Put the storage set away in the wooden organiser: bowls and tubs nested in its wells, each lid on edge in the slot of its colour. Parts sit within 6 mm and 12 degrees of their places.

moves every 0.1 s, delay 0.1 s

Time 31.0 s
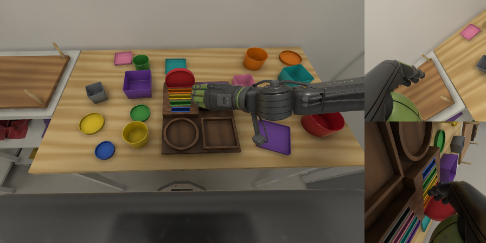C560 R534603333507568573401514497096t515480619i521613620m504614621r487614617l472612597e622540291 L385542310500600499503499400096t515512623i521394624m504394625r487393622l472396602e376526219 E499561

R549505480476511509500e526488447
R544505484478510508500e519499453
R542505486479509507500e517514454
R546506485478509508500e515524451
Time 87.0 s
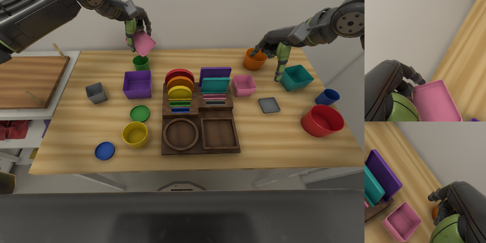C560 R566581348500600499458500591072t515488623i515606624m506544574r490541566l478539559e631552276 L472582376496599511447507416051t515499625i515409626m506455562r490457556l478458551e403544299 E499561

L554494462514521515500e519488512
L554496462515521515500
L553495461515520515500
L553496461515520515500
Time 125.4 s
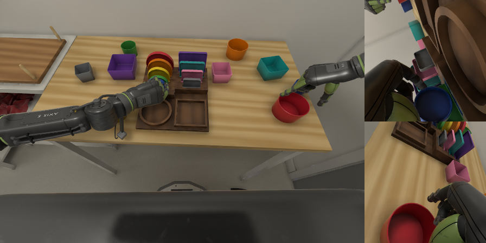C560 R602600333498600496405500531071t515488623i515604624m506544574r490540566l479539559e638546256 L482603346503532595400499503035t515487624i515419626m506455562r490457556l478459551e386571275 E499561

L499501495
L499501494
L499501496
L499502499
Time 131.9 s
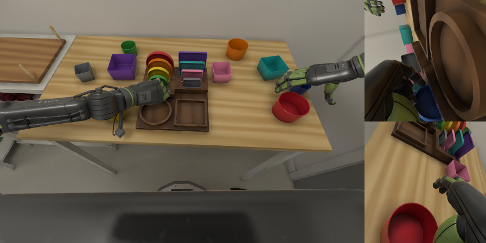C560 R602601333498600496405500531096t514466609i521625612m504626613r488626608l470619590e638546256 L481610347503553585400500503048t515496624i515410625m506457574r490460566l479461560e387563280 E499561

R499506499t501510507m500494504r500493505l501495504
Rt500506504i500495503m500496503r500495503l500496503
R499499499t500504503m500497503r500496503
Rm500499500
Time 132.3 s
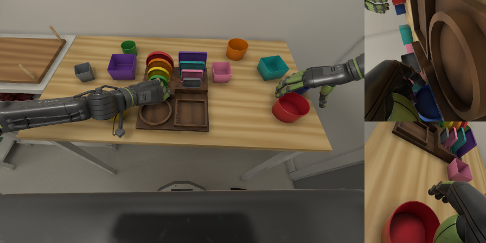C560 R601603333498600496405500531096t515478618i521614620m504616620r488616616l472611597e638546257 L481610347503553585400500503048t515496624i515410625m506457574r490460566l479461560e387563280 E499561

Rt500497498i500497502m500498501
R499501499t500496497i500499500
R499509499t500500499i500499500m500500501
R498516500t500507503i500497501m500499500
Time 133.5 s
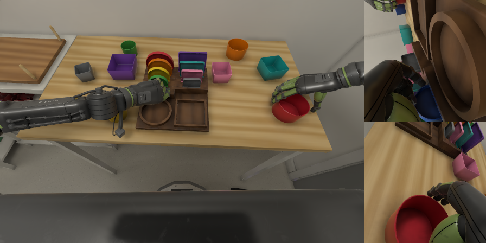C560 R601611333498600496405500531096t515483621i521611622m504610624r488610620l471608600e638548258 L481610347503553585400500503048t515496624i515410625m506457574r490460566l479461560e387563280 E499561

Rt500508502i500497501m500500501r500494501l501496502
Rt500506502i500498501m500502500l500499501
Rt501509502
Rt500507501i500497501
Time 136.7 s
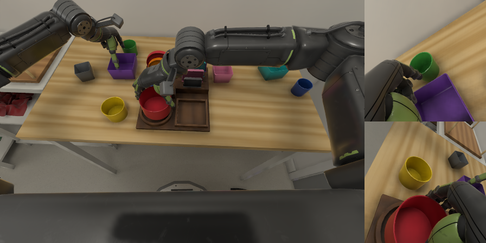C560 R480600327499600496404500528096t515487623i521603625m504602625r488598621l473593608e582546316 L444601382509600501501500400072t515512623i515394624m506457574r490460566l479461560e397554292 E499561

hold
L501498499500500500500
R501499499
hold
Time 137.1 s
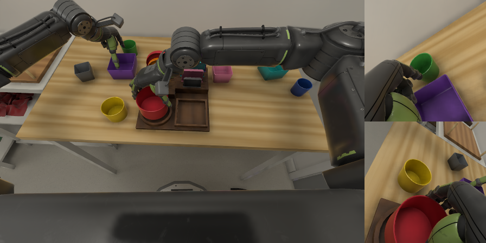C560 R479600327498600497404499528096t515487623i521603625m504602625r488598621l473593608e580547317 L443601382509600501502501400072t515512623i515394624m506457574r490460566l479461560e396554292 E499561

hold
hold
R503499498 L503498499
Ri499489503r501497501
L503498499
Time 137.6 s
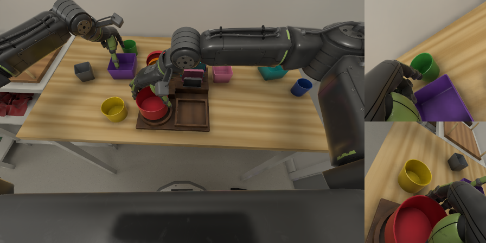C560 R479600327498600497404499528096t515487623i521603625m504602625r488598621l473593608e580547317 L444601382509600501502500400072t515512623i515394624m506457574r490460566l479461560e397554292 E499561

hold
Rr500498500
hold
hold
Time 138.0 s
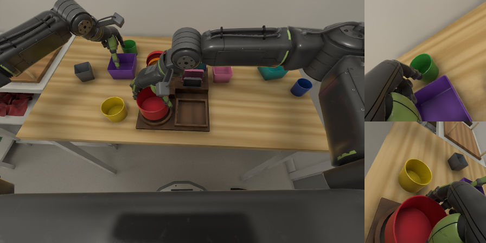C560 R479600327498600497404499528096t515487623i521604625m504602625r488598622l473594608e580547317 L444601382509600501502501400072t515512623i515394624m506457574r490460566l479461560e397554292 E499561

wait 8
Rt498520504i500488502r500497501
hold
hold
hold
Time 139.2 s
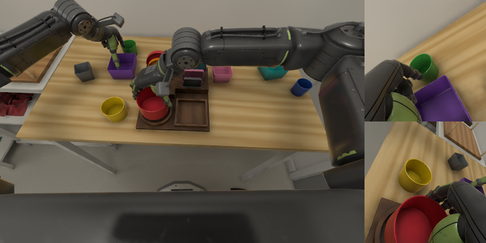C560 R479600327498600497404499528096t514488623i521603625m504602625r488598622l473594607e580547317 L444601382509600501502501400072t515512623i515394624m506457574r490460566l479461560e397554292 E499561

Rt500520504r501499500
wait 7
Rt501519504r500498500
hold
hold
R502500499
R502503498499500500500
R502505498499500499500
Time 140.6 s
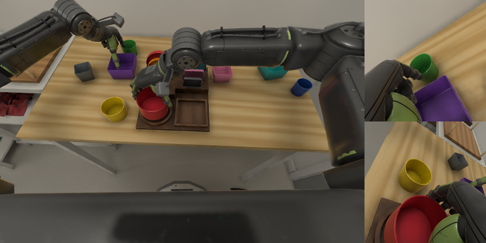C560 R479600327498600497404499528096t515488623i521602624m504602625r488598622l472595607e580547317 L444601382509600501502501400072t515512623i515394624m506457574r490460566l479461560e397554292 E499561

R501505498
R501504499
R501504499
R501505499t501519504r500497501
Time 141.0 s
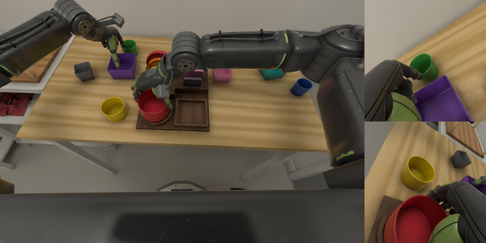C560 R480602327499600496404500528096t515488623i521602624m504602625r488598622l472595607e580548317 L444601382509600501502501400072t515512623i515394624m506457574r490460566l479461560e397554292 E499561

R501505499
R501505499
R501505499r500499500
R501504499t500513504i500493502m500495501l500501500
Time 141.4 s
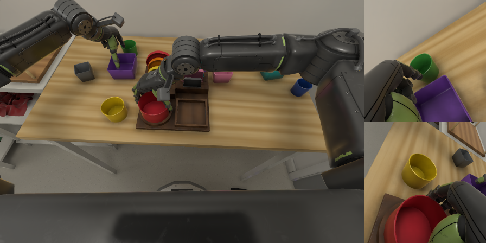C560 R480605327499600496404500528096t516488623i521602624m504602625r488597622l472595607e580550317 L444601382509600501502501400072t515512623i515394624m506457574r490460566l479461560e397554292 E499561

Rt500504501i500498500m500499500
Rt500499499i500501500m500501500r500501500
Rt500498499m500504500r500503500l500503499
Rt500496498i500506499m500507499r500507500l500505498
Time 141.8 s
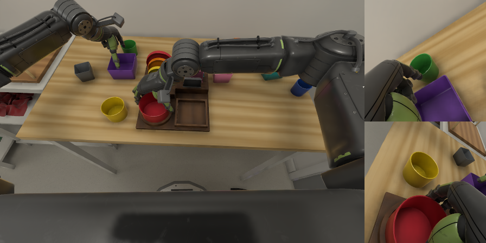C560 R480606327499600496404501528096t516485622i521603624m504603625r488598622l472595607e580550317 L444601382509600501502501400072t515512623i515394624m506457574r490460566l479461560e397554293 E499561

Rt500493496i500509496m500508497r500512497l500512493
R501499498t499494497i500507497m500505498
Rt499500500i500502498
Rt501503502i500503498r500503499l500503498
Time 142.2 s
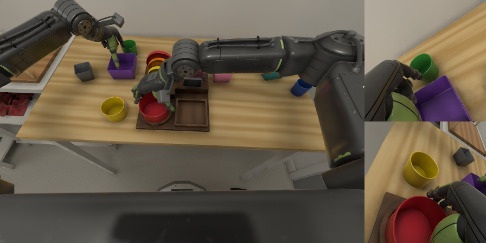C560 R480606327499600496404500528096t516479619i521610623m504611623r488609620l472605601e580550317 L444601382509600501502501400072t515512623i515394624m506457574r490460566l479461560e397554293 E499561

Rt500503502
hold
Rt499501500
hold
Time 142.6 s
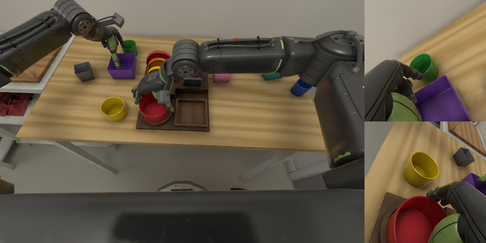C560 R480606327499600496404500528096t515482621i521609623m504611623r488611619l472608599e580551317 L444601382509600501502501400072t515512623i515394624m506457574r490460566l479461560e397554293 E499561

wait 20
Lt500501500i500499500
Lt500506498i501493497m499498509r500500503l500500501
Lt500513493i503488494m498476533r499493526l501501512
Lt501519488i505482489m498438540r496460548l497484538
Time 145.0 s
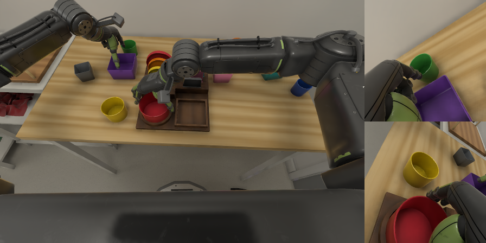C560 R480606327499600496404500528096t515483621i521609623m504611623r488611619l472609599e580551317 L444601382509600501502501400074t515514622i515393623m506457576r490460566l479461560e397554293 E499561

Lt500518486i505481486m499424525r495424540l493443541
Lt502512490i503485488m500434501r497421515l488416512
Lt499505494i501492491r501446492l492431488
Lt498502497m500487494r503478490l498465479
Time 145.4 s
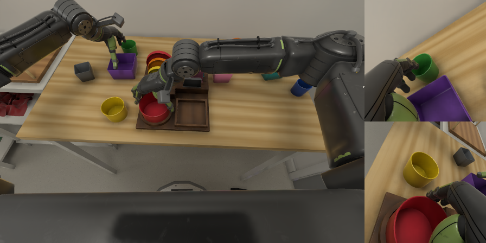C560 R480606327499600496404500528096t515483621i521609623m504611623r488611619l472608599e580551317 L444601382509600501502501400096t516535609i521374612m504383614r485394615l472410605e397554293 E499561

Lt498500499r502491494l501490490
L501501499t500494506i500514510m500511509r501509508l503508508
L501506499t501488510i500513511r500510509l503510510
L501508499i500513510m500512510r500511509l502511511
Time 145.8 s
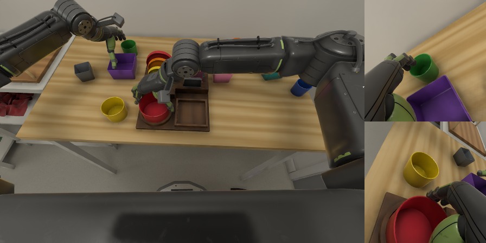C560 R480606327499600496404500528096t515483621i521609623m504611623r488611619l472609599e580550317 L444601382509600501502501400096t514535607i521372609m504372610r488372607l470377586e397555293 E499561

Lt500490506m500507505l501505504
Li500506503m500505503r500505503l500502502
Lt500496502m500505503r500505503
Lt500497502
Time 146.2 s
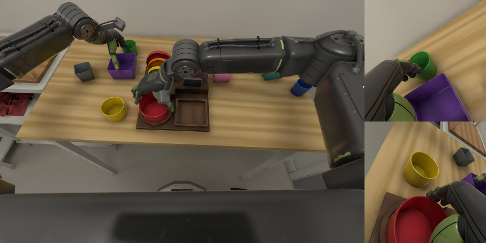C560 R480606327499600496404500528096t515483621i521609623m504611623r488611619l472609599e580550317 L444604382509600501502501400096t515522617i521387620m504385620r488385616l472389598e397556292 E499561

Lt500501501i500502501m500501501
Lt500500499i500504502m500503501
Lt500502499i501500500m499500500
L501503499t500498501
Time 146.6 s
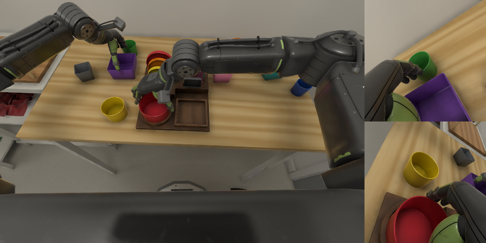C560 R480606327499600496404500528096t515483621i521609623m504611623r488611619l472609599e580550317 L444603382509600501502501400096t515521619i521389621m504388622r488388618l472390598e397556292 E499561

L501512500i500498499m500499500
L501517500
L501515499
L501509499
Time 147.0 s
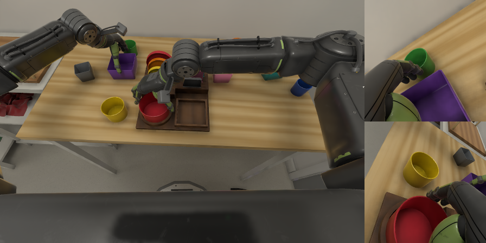C560 R480606327499600496404500528096t515483621i521609623m504611623r488611619l472608599e580551317 L444609382509600501502500400096t515519620i521389621m504387622r488388618l472390598e397558292 E499561

R501499499 L501503499
hold
Lt500496502i500504503m500505503r500504502l500507505
Lt500487505i500510505m500513503r500511503l500512507
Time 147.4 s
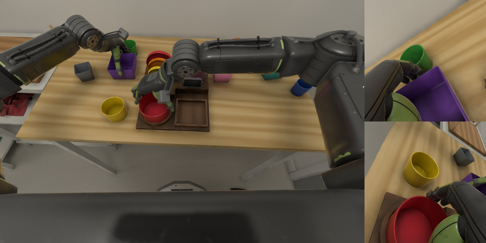C560 R480606327499600496404500528096t515483621i521609623m504611623r488611619l472608599e580551317 L444611382509600501502501400096t515519620i521388621m504387622r488388618l472390598e398559292 E499561

Lt500487504i500513504r500511503
Lt500489503m500510501r500509502l500504502
Lt500495501i500502501m500496500r500501501l499496498
Lt500488503i500502501m500497500
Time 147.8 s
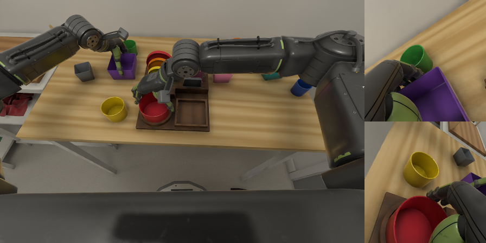C560 R480606327499600496404500528096t515483621i521609623m504611623r488611619l472609599e580551317 L444611382509600501502501400096t515513622i521397624m504398625r488398621l473403606e397559292 E499561

Lt500482504i500506502m500499500r500501500
Lt500484503i500510503m500502500l500499499
Lt500479505i500515504m500508501l500504502
Lr500503501
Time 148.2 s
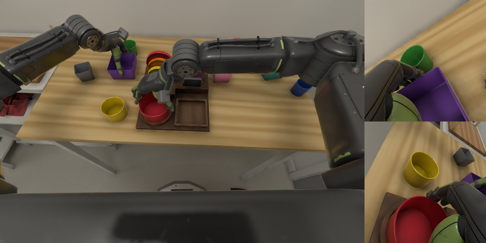C560 R480606327499600496404500528096t515483621i521609623m504611623r488611619l472609599e580551317 L444611382509600501502501400096t515511623i521394624m504396625r488397621l472400604e397559292 E499561

Lm500505501
R501498499
R502492501 L501501498i499512503m500503500r500501500
R504484504499501500500t500503502i500497501m500495502r500495502l500496503 L501500498e501497501
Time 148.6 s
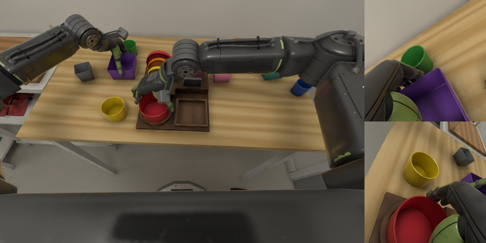C560 R480606327499600496404500528096t515483621i521609623m504611623r488611619l472608599e580550317 L444610382509600501502501400096t515514622i521395624m504399626r488398622l472404606e397559292 E499561

R514475514499504500500t500503501i500496502m500498500 L501494498
R525470525500508499500t500509502i500494502m500497500 L502486497500502500500
R535470534501511500500t500503501i500501500m499500500 L507471493500506500500
R540473539501513500500t500506502i500499500m500498501 L511459487500510500500
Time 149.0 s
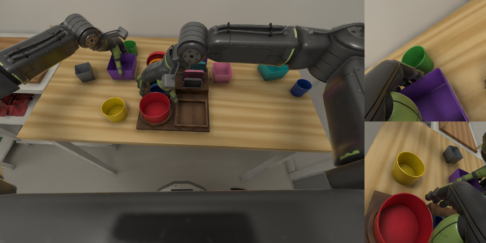C560 R485598333499600495406501534096t515487622i521604625m504608624r488607621l472605602e584546316 L444609382509600501500501400096t515514622i521395624m504399626r488398622l472404606e397558292 E499561

R543477541501515500500t500508503i500497501m500497501e523488490 L516451480500516500500e497492499
R544481543500517500500t500499500i500502499m500499501e520489491 L521450475500521500500e493480496
R545487544500519500500m500500501e516493492 L527454470500525500500
R546493544501521499500e513496493 L532458467500526500500
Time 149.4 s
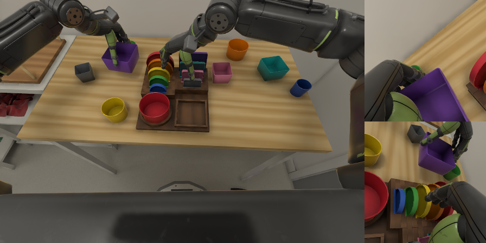C560 R502588352498600496416501554095t515494625i521602625m504606625r488607621l472604602e595541312 L450591374509600499478501402096t515514622i521395624m504399626r488398622l472404606e394552290 E499561

R547497545502524499500e512497493 L540468464500526500500
R547502544501526499500e507499496 L545477462500526500500
R547505544501526500500e505501497 L548485462500525500500t501476505i500511503
R546508543502527499500 L549492463499523500500
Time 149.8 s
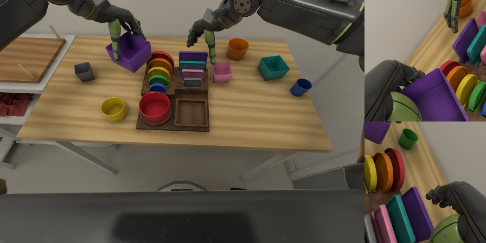C560 R521587372498600497439501579096t515488623i521606624m504607625r488607621l472604602e600539309 L466576360507600496443501418096t515514622i521395624m504399626r488398622l472404606e394546291 E499561

R546510543502527499500 L549497463499523500500
R546511543501527499500 L549501462500523499500
R547512542501526499500 L548509463500524499500
R547512540501525499500 L547517465499525500500
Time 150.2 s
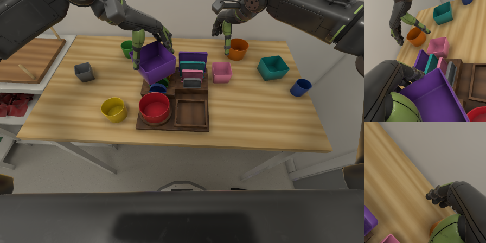C560 R541591392498600499475500597096t515488623i521606624m504607625r488607621l472604602e599541309 L487575344506600494418501442096t515513623i521395624m504398626r488398622l472404606e401546297 E499561

R545512538501523499500e478505511 L543526468500526500500e525514516
R540512534501521499500 L538534471500526499500
R529508525501515499500 L530539476500524499500
R518506515501510499500 L524540481500521500500
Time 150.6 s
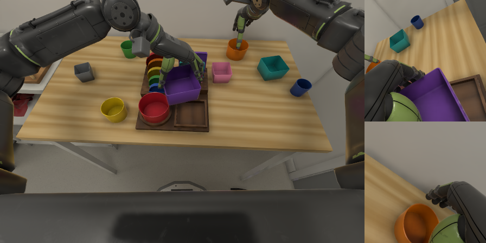C560 R560597409499600500510500600096t515488623i521606624m504607625r488607621l472604602e590543313 L506586331503600492403501477096t515513623i521395624m504398626r488398622l472404606e411552304 E499561

R508502507 L516531487500515500500
L509520491500510500500
L503509496
L500502498500501499500
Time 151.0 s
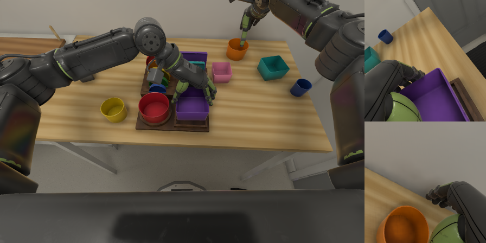C560 R565599413499600500519500598096t515488623i521606624m504607625r488607621l472604602e585545315 L514599325501600491400501501096t515513623i521395625m504398626r488398622l472404606e419561306 E499561

hold
hold
hold
hold
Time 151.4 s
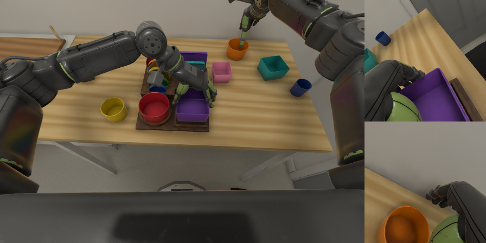C560 R565599414500600501518499598096t515488623i521606624m504607625r488607621l472604602e585545315 L514600325502600491400502502096t515513623i521395625m504398626r488398622l472404606e419562306 E499561

R497498498 L498499499t501476505i499510503
hold
hold
hold
hold
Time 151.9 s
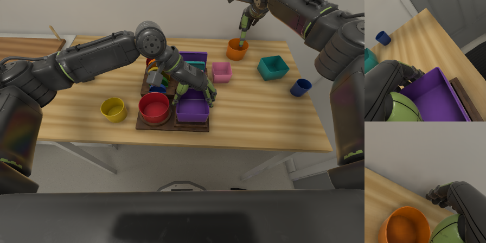C560 R565599413500600501518499598096t515488623i521606624m504607625r488607621l472604602e585545315 L514600325502600491400502502096t515512623i521394624m504397625r488397621l472404606e419562306 E499561

L499499500
L499502500501501500500
L498504499
L498505499500501501500
L498505499
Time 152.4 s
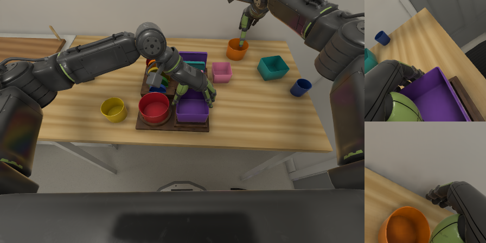C560 R565599413500600501518499598096t515488623i521606624m504607625r488607621l472604602e585545315 L514601325501600492400502503096t516512623i521394624m504397625r488397621l472404606e419563306 E499561

L499505499
L499504499t499478504i499512503m500505500r501503501
L499504499
L499505499
